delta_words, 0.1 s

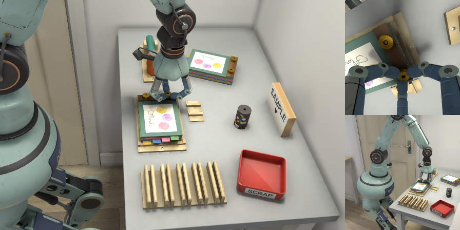R 39 716 769, -1 100 0, 73 1 68, 14, tips 0 -14 132, 15 8 132, -12 7 133. Base. Camera 1558, 5 72 70, 100 -7 0

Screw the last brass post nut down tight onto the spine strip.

R left 2 down 1 cw 29 close 14t500503498i496497498m505497498 B500500500
